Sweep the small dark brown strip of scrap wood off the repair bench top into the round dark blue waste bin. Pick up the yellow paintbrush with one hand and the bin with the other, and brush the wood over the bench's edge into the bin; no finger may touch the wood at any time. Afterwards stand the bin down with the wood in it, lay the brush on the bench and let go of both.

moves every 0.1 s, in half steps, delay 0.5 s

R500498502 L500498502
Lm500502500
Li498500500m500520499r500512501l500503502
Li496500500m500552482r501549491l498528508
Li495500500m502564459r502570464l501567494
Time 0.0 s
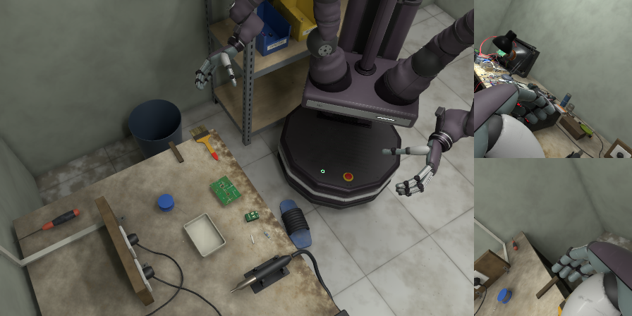C557 R486774502494540409405525517114t515476637i521609641m504609641r487610636l472611618e574682562 L615754404406532487492517598114t515524637i521391641m504391641r487390636l472389618e694687499

Li496500500m503547445r503557438l505574459
Lr502526453l506541441
Lr502505475l504510458
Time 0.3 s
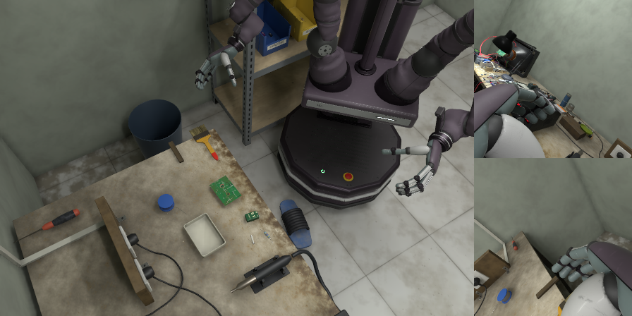C557 R485774502494540409405525517114t515476637i521609641m504609641r487610636l472611618e574682562 L615754404406532487492517598114t515524637i521391641m504391640r487390636l472389618e694687499

Lm500500495r501500491l502499484
Rt500501500i500499500m500499500r500499500l500499500 Lt500499500i500501500m500500498l501499494
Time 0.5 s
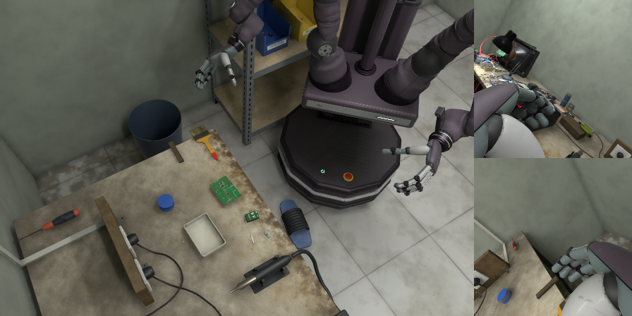C557 R485774502494540409405525517114t515476637i521609641m504609641r487610636l472611618e574682562 L615754404406532487492517598105t515524637i519391641m504418636r488412636l471399623e694687499

R493502504502500498500t500511502i500488500m500488500r500488500l501490503 L495500503500502498500t500489502i500512500
R478504511507500494500t500512502l501488502 L481502508501506496500t500486502i500512500
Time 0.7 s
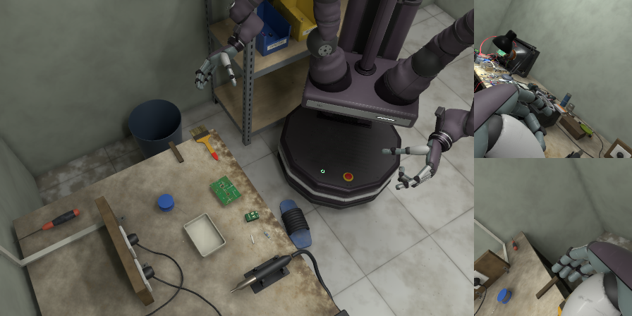C557 R485774502494540409405525517114t515476637i521609641m504609641r487610636l472611618e574682562 L615754404406532487492517598084t515525637i516391641m506461598r490464597l473460608e694687499

R452510523514500489500t500516501i500489500m500488500r500488500l500486501 L459506517504512491500t500485502i500512500l500500499
R426516536521502483500t500514500i500488500m500488500r500488500l500489500 L433510529507520484500i500512500
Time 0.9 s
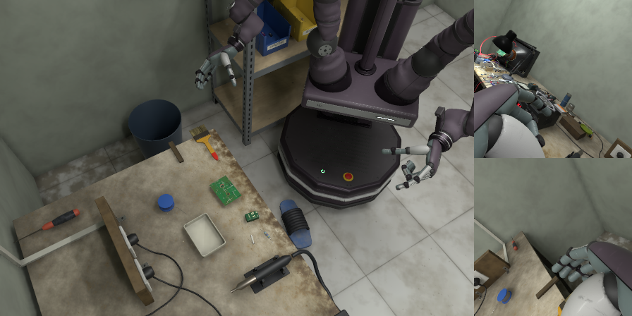C557 R485774502494540409405525517114t515476637i521609641m504609641r487610636l472611618e574682562 L615754404406532487492517598082t515525637i515391641m507465582r491469575l477469569e694687499

R403526545527508484500t500512500i500488500m500488500r500488500l500489500 L410514538508526480500i500512499
R392536548532516487500t500505500i500488500m500488500r500488500l500495500 L395518545508528478500i500512493
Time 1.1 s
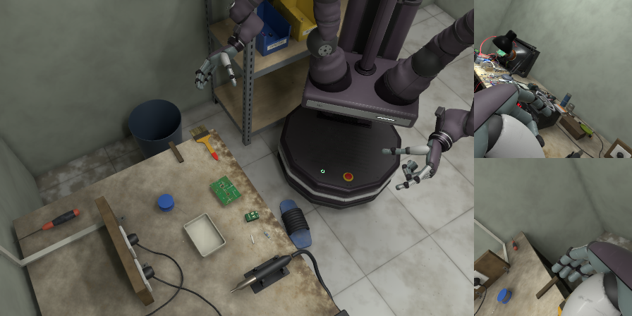C557 R485774502494540409405525517114t515476638i521609641m504609641r487610636l472610618e574682562 L615754404406532487492517598082t515525637i515391641m507465580r491468571l478469565e694687499

R388548542534522495500t500504500i500495500m500495500r500495500l500496500 L388520549508530478500t500496497i500512485
R391560536535524503500t499500500i500500499m500500499r500496500l500496500 L384522549508530478500t500492495i500512484
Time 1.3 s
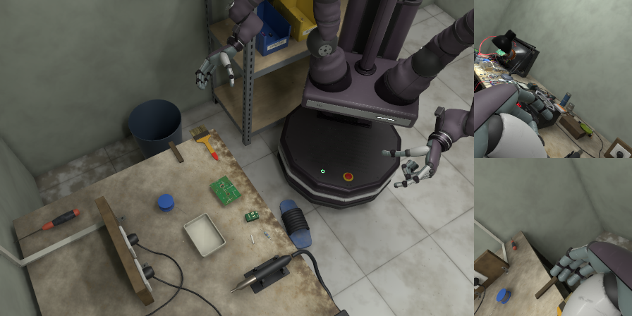C557 R484774503495541409405526517099t515485639i521599641m504599641r487600636l473601621e573682562 L614755404406533488493517598068t515516639i515401641m507465580r491468570l478468563e694687499

R410562527533522509500t500509500i500496499m500499499 L397520544506526482500t500489489i500511491
R434554518525518511500t500502500i500498500m500497500 L419516534503520487500t500489485i500504497
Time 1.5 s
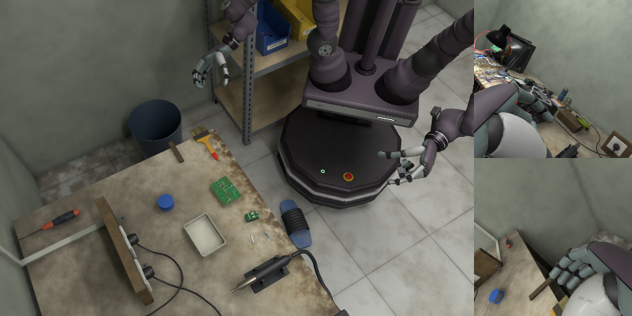C557 R480776505497546411406529518083t515495640i521593641m504593641r487593636l473593621e570682561 L610756406407536493498515599057t515508642i515408641m507465580r491468570l478468563e693687498

R458542513519514510500t501508500i500495500 L442512525502514491500t499489487i500505499
R471536510516512509500t500497500i500500501m500501501 L455510520501512494500t499489493
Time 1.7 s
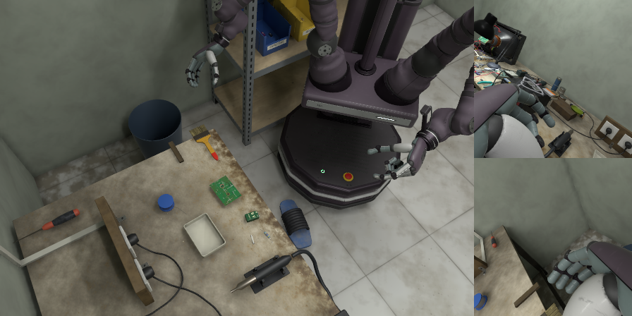C557 R471779509497553415408531524070t515500640i521584641m504585641r488585636l473587621e564683560 L601757410409542501507513599051t515506640i515417638m507465580r491468570l478468563e689687497

R476536511516512507500t500497500m500500501 L457508519501510494500t500498501i501505499m500500499r500500499
R471540510516512509500 L452512523503512493500t500502500i500501500m500499500r500499500
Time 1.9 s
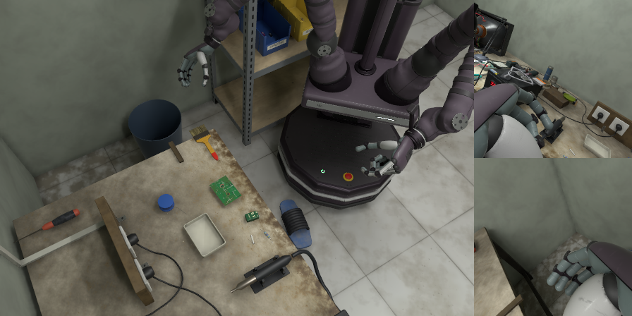C557 R462784513492561421410529532067t515501640i521583640m504583640r488583636l473585621e558685559 L592760414412547510516510598041t515501638i515426626m507465580r491468570l478468563e685687496

R460556515521514514500m500499500 L429514530502518491500t500498499i500502500m500499500e439506493
R451574519528516518500 L408522538504524489500t500489496i501508497m500500497r500500498l500500498
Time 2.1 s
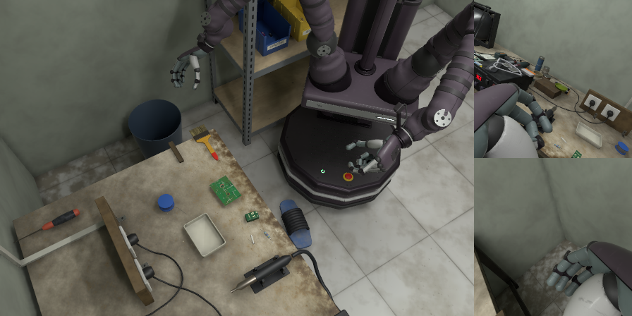C557 R455789515486567427411524539060t515506640i521580640m504582640r488581636l473584621e552687558 L584761418415551516523507597031t516494629i515431623m507465580r491468570l478468563e680687495

R450586523534518523500 L389528544503528487500t500498499i500499501m500501500r500501500l500500499
R452592527536518525500 L383532545503528485500t500501500l500500501
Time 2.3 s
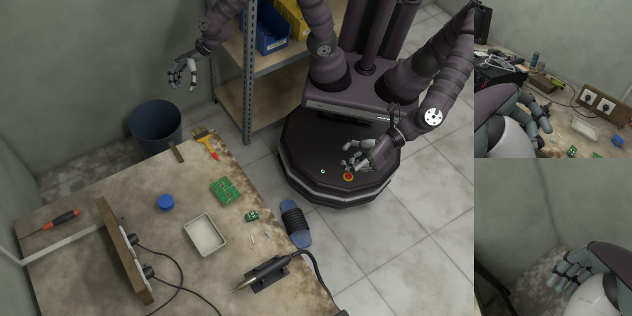C557 R452793516482570431412520543058t515507640i521579640m504581640r488581636l473584621e549688558 L580762419417552519526506596022t515487622i515433622m507465580r491468570l478468563e677687494

R460592531536518525500 L383534545503526485500t500502501i499495502m500500502
R466594534536516525500 L383534547501526485500l500500501
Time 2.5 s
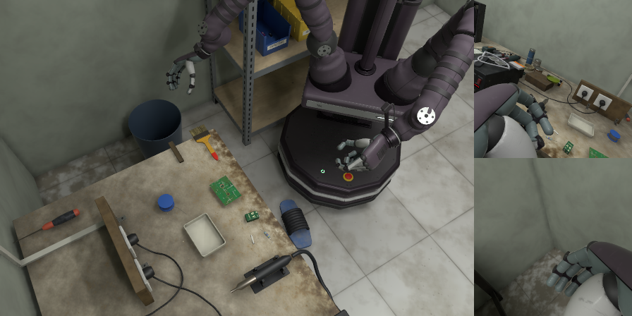C557 R449796517479573435413516547062t515504640i521580641m504581641r488581636l473583621e546689557 L577763421419554522529506595022t515487624i516435622m507465579r491468570l478468563e675688493

R471594539538514527500 L383536547501526485500e390538503
R478596540538512527500 L383538547499526484500
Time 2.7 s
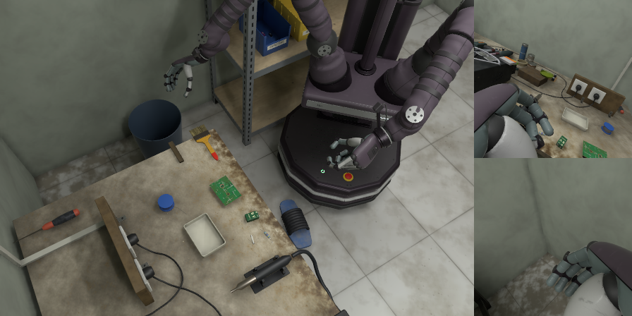C557 R445802519473576441414509551062t515503640i521580641m504581641r488581636l473583621e541692556 L570765424422556527535504593016t515482622i516438621m507464579r491467570l478468562e669688492

R483598543538510527500 L383540547497526484500
R489600543538508527500 L384542549495526485500
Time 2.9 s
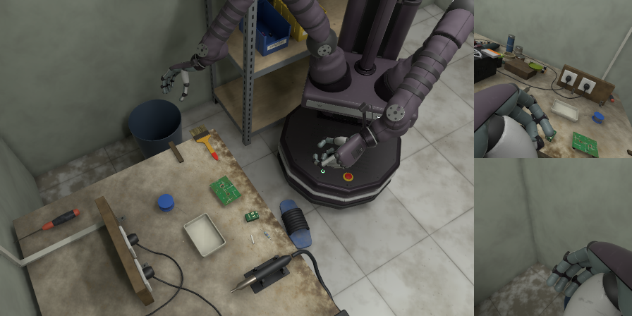C557 R440809521465579450417499556062t515503640i521580641m504581641r488581636l473583621e534696555 L561768428427559534543501590017t515483621i516436623m507465579r491468570l478468562e661690491

R494604546539504529500 L386544549493524485500
R501610551539502529500 L388546550491524486500
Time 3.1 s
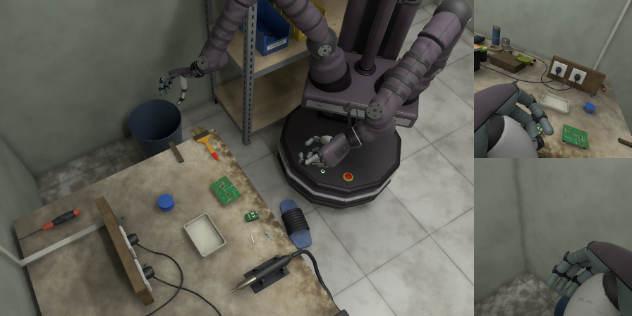C557 R437817524458581460420487559062t515503640i521580641m504581641r488581636l473583621e526701553 L551771432432561540550498587017t515482622i515434623m507465580r491468570l478468563e653692490

R506616556536498527500 L388548552489524488500
R511620559536494525500 L390550552487524488500e405580522
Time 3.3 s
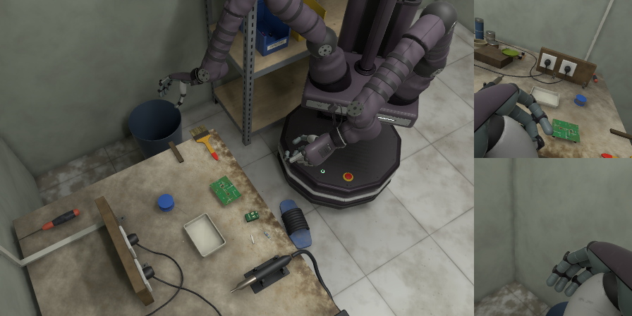C557 R434825528451582470423475559062t515503640i521580641m504581641r488581636l473583621e519708550 L542774436438564545556496583017t515482622i515434623m507465580r491468570l478468563e644696491

R517622562533490522500 L392554552485522489500
R522622565533488520500 L395558553483522489500
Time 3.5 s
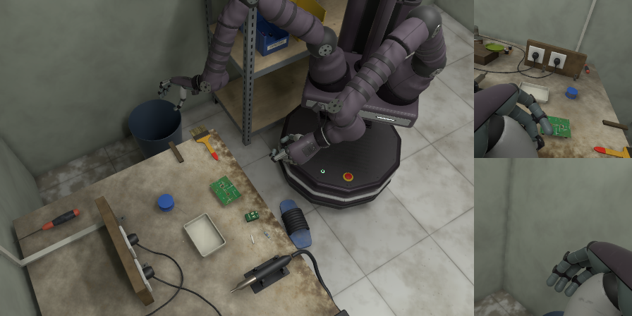C557 R432833532445581480427464558062t515503640i521580641m504581641r488581636l473583621e512716548 L533778440445568549562494578017t515482622i515434623m507465580r491468570l478468563e635700491

R526620566530488516500 L397562555482520492500
R526620566527488513500 L399566554480520492500
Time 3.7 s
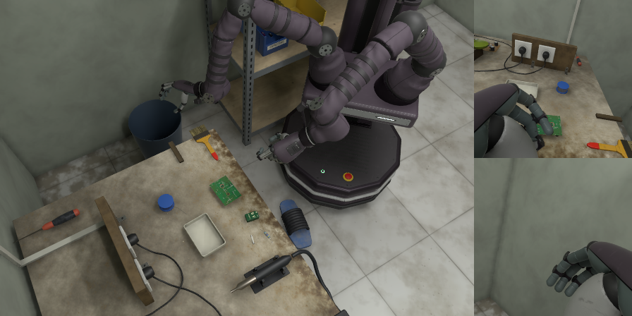C557 R432842536438578490430452554062t515503640i521580641m504581641r488581636l473583621e506726545 L524782444451571551567493574017t515482622i515434623m507465580r491468570l478468563e627705492

R528620566527488511500 L403570553480520494500
R531618567526488509500 L407572553478518494500
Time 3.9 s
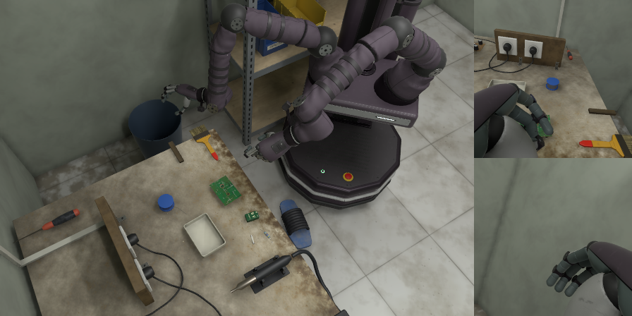C557 R432851541433574497433442547062t515503640i521580641m504581641r488581636l473583621e501738542 L515786448457574552572493569017t515482622i515434623m507465580r491468570l478468563e619711493

R530614563528488506500 L415572553479516496500
R529604557526490505500e519630521 L426566548479514496500
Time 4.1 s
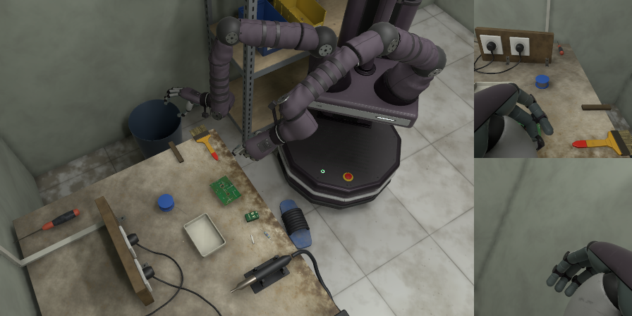C557 R433861547429571501435435539062t515503640i521580641m504581641r488581636l473583621e497751541 L507791452463578551576493565017t515482622i515434623m507465580r491468570l478468563e612718496

R524584546521492504500e521604520 L445554540483510497500
R517558533515494503500e517576521 L463540528487506499500
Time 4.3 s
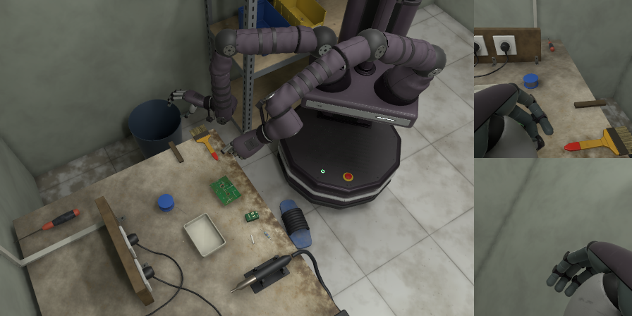C557 R435871552426568504437429531062t515503640i521580641m504581641r488581636l473583621e495763540 L498797456469581549579494561017t515482622i515434623m507465580r491468570l478468563e606726497

R510530516e511544512
R506512509e505522505 L493508508
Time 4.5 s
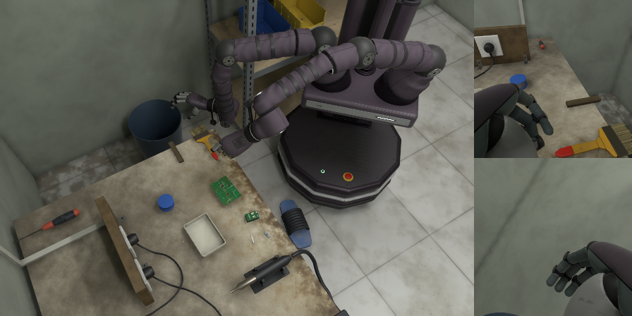C557 R437881558425565507438426524062t515503640i521580641m504581641r488581636l473583621e495776541 L491803460473585546583496556017t515482622i515434623m507465580r491468570l478468563e600736499

R502502502500500502500
L502498502
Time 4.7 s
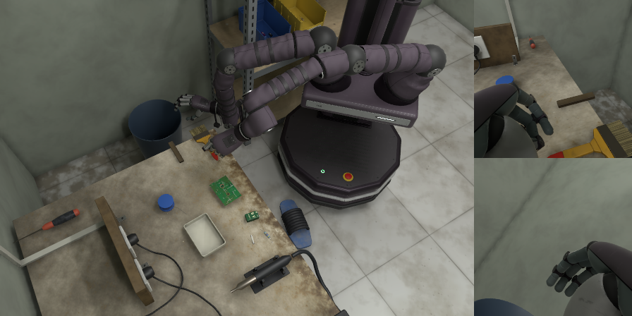C557 R439890563423564509438423516062t515503640i521580641m504581641r488581636l473583621e497786542 L484809464476588542585498553017t515482622i515434623m507465580r491468570l478468563e596745501

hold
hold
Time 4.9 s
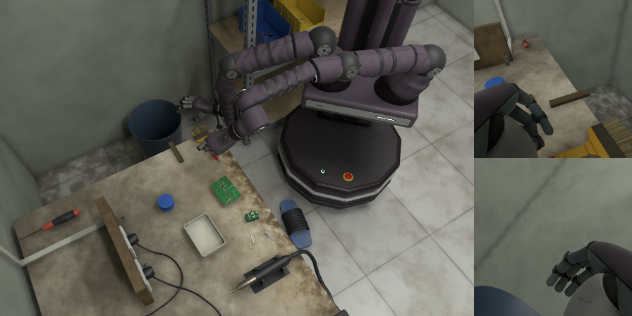C557 R441896566423562511439422511062t515503640i521580641m504581641r488581636l473583621e498794544 L481813466478590539586499551017t515482622i515434623m507465580r491468570l478468563e594752502

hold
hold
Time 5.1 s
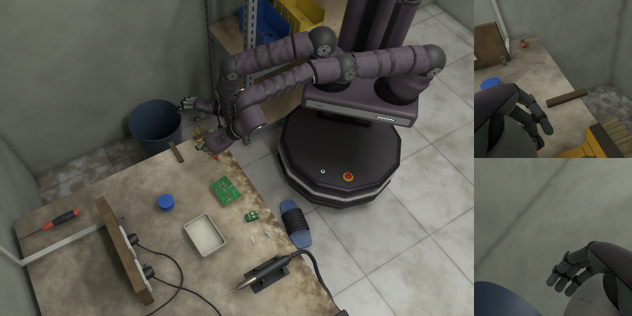C557 R441897567422562512439421509062t515503640i521580641m504581641r488581636l473583621e499796544 L479814467478590538586499551017t515482622i515434623m507465580r491468570l478468563e594754502

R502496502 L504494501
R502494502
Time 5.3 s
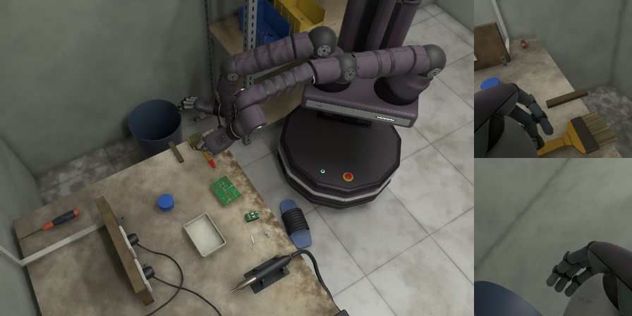C557 R441898567422561512439421509062t515503640i521580641m504581641r488581636l473583621e499796544 L479814467478590538586500551017t515482622i515434623m507465580r491468570l478468563e594754502

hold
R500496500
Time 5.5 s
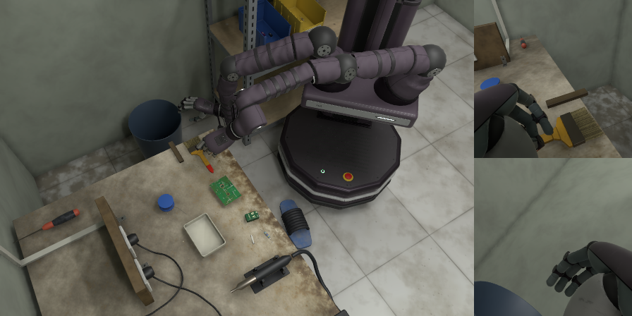C557 R441898567422561512439421509062t515503640i521580641m504581641r488581636l473583621e499796544 L479814467478590538586500551017t515482622i515434623m507465580r491468570l478468563e594754502

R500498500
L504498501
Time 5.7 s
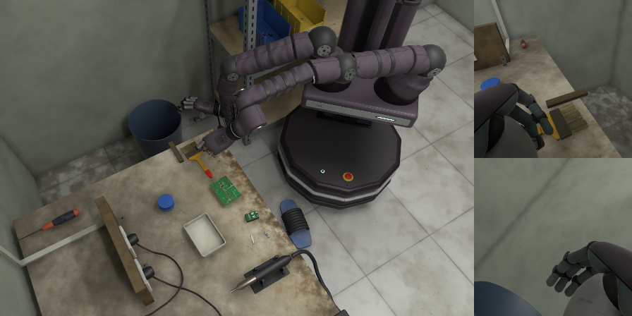C557 R441898567422561512439421509062t515503640i521580641m504581641r488581636l473583621e499796544 L479814467478590538586500551017t515482622i515434623m507465580r491468570l478468563e594754502

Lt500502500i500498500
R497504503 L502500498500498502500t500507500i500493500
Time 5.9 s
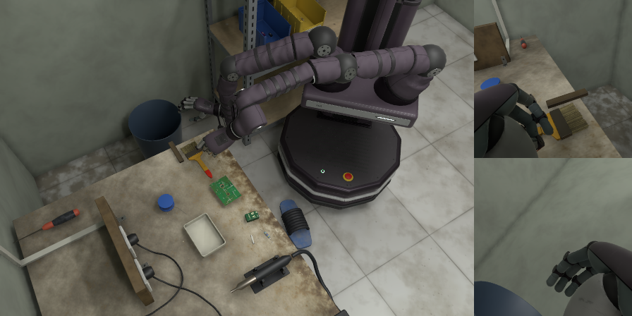C557 R441897567422561512439421509062t515503640i521580641m504581641r488581636l473583621e499796544 L479814467478590538586500551017t515482622i515434623m507465580r491468570l478468563e594754502

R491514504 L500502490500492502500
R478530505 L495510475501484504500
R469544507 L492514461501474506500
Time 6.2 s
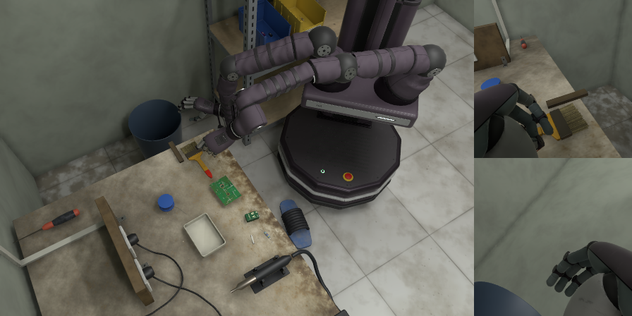C557 R441897567422561512439421509062t515503640i521580641m504581641r488581636l473583621e499796544 L479814467478590538586500551017t515482622i515434623m507465580r491468570l478468563e594754502

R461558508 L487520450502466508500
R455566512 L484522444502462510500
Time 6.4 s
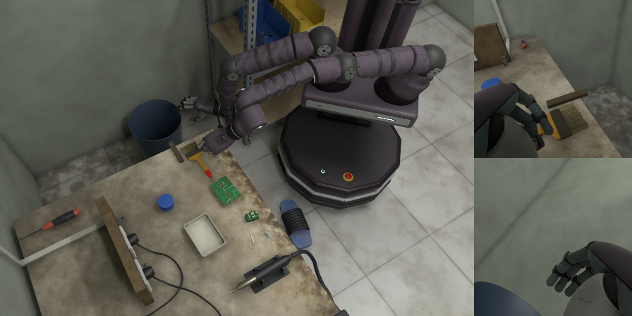C557 R441897567422561512439421509062t515503640i521580641m504581641r488581636l473583621e499796544 L480814467478590538586500551018t515482622i515434623m507465580r491468570l478468563e594753502

R461566510500500498500 L484522444502462510500
R469564507 L485520450502466510500
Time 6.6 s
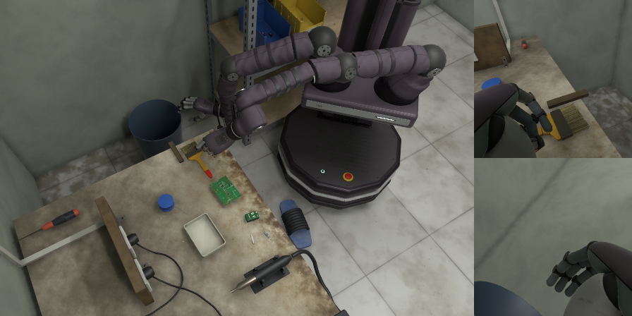C557 R441898567422561512439421509062t515503640i521580641m504581641r488581636l473583621e499797544 L479814467477590538586500552026t515488622i515428623m507465580r491468570l478468563e594754502

R480558504 L490518463502474508500
R490558502 L495520477501482504500
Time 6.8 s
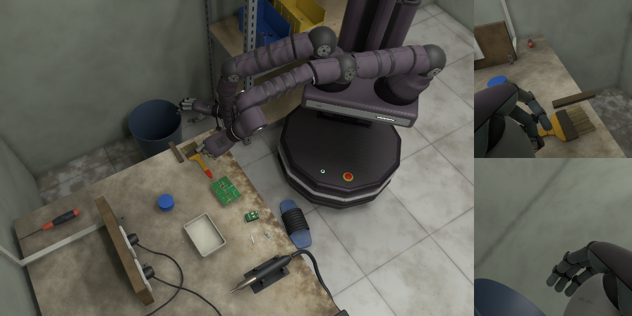C557 R438901567422561512439421509062t515503640i521580641m504581641r488581636l473583621e500800545 L478815464474589537582501557028t515489622i515427623m507465580r491468570l478468563e593755502

R494556501 L498524490
R498558502 L501528496
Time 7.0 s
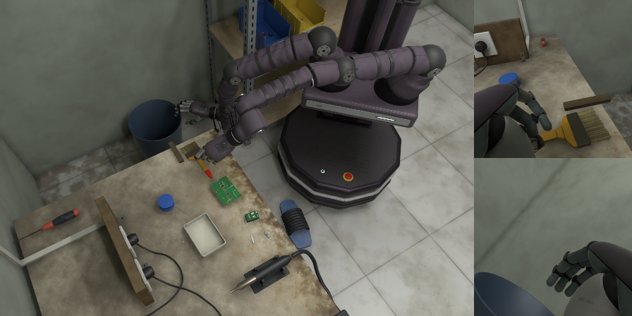C557 R435907568422561512439421509062t515503640i521580641m504581641r488581636l473583621e502806547 L477817459468588534576502565028t515489622i515427623m507465580r491468570l478468563e593758502

R498552500 L502530500
R500542500 L504528499
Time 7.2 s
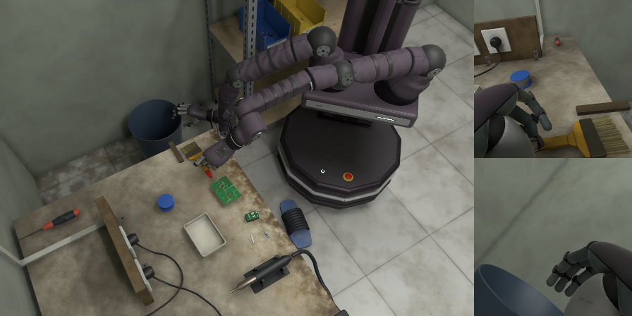C557 R432912569422562512439421509062t515503640i521580641m504581641r488581636l473583621e505811548 L475819454463587531569503572028t515489622i515427623m507465580r491468570l478468563e593762501

R500526500 L502520502
hold
